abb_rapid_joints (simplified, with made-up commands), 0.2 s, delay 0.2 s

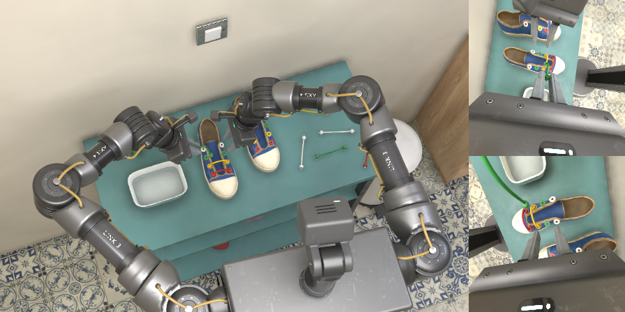R joints 96 1 -112 77 -51 15 79, 560 49 946, -1 31 -95, 100 3 0, 28. L joints 99 41 -105 105 -50 16 72, 529 154 1021, 1 -52 -85, -100 -5 1, 10. Torso joints 780. Base. Camera -175 261 2674, 37 -11 -92, -23 -97 3
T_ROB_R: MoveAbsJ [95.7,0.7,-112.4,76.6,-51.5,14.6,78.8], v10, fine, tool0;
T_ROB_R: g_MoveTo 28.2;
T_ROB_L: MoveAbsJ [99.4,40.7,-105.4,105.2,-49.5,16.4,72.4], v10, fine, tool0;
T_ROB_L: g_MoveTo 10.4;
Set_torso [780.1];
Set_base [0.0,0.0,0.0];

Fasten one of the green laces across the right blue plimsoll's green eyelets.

T_ROB_L: MoveAbsJ [94.4,37.5,-103.3,98.9,-43.9,17.5,69.1], v150, fine, tool0;
T_ROB_L: g_MoveTo 0.0;
